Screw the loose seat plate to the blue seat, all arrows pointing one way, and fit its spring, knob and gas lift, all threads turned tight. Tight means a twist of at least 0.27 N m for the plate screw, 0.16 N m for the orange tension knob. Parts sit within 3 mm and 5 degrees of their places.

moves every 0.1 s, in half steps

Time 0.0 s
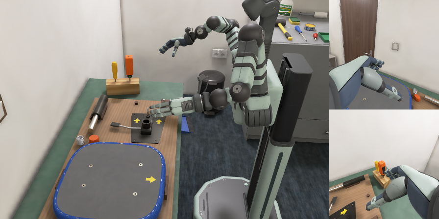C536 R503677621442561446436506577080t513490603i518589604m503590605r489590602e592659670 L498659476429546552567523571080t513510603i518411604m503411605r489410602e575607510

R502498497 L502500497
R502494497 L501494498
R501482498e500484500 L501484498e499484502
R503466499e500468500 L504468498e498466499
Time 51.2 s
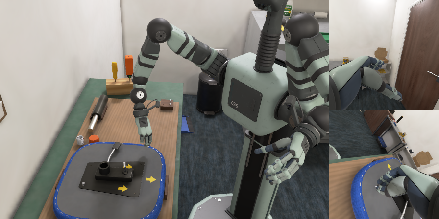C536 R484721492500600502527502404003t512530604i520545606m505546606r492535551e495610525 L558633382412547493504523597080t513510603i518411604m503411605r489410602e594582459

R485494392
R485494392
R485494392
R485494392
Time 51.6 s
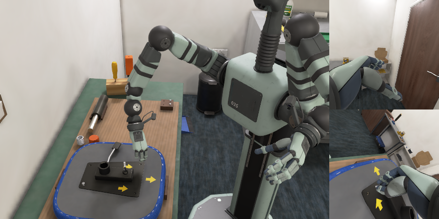C536 R481721472500600502528502404003t512530604i520545606m505546606r492535551e496613514 L558633382412546493504523597080t513510603i518411604m503411605r489410602e594582459

R485494392
R484496394
R485498399
R488506416
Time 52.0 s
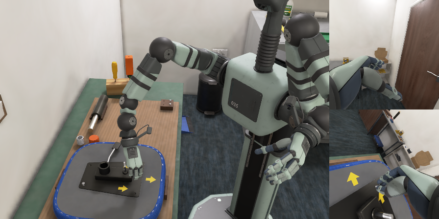C536 R477720447500600502528502404003t512530604i520545606m505546606r492535551e497620504 L558633382412546493504523597080t513510603i518411604m503411605r489410602e594582459

R492518440m500496497
R495526471r500500499
R498526492m500496498
R499516502
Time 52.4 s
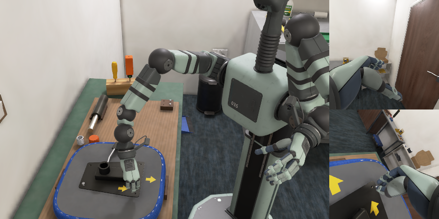C536 R476725438500600502527502404003t512530604i520545606m505545605r492535550e496628500 L558633382412546493504523597080t513510603i518411604m503411605r489410602e594582459

hold
hold
hold
Rt500506498
hold
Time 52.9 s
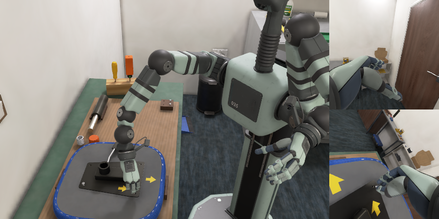C536 R476726438500600502528502404003t512530604i520545606m505545606r492535550e496628500 L558633382412546493504523597080t513510603i518411604m503411605r489410602e594582459

hold
R502498504
hold
R501498503
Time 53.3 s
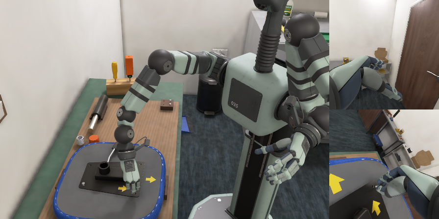C536 R476726439500600502527502404003t512530604i520545606m505545606r492535550e496628500 L558633382412546493504523597080t513510603i518411604m503411605r489410602e594582459

hold
hold
R503502502
R508508503
R508510503
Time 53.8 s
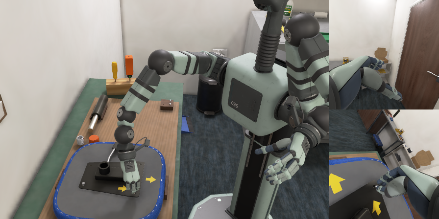C536 R476727439500600502527502404003t512530604i520545606m505545606r492535550e496628499 L558633382412546493504523597080t513510603i518411604m503411605r489410602e594582459

R506506502
R502502501
R502502501
R502500501
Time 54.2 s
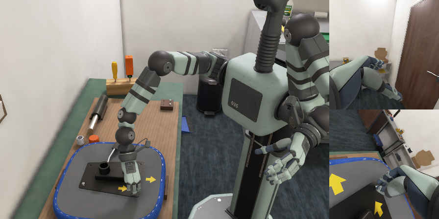C536 R476728439500600502527502404003t512530604i520545606m505545606r492535550e496629499 L558633382412546493504523597080t513510603i518411604m503411605r489410602e594582459

hold
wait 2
R502502501
R502504501
R502504501
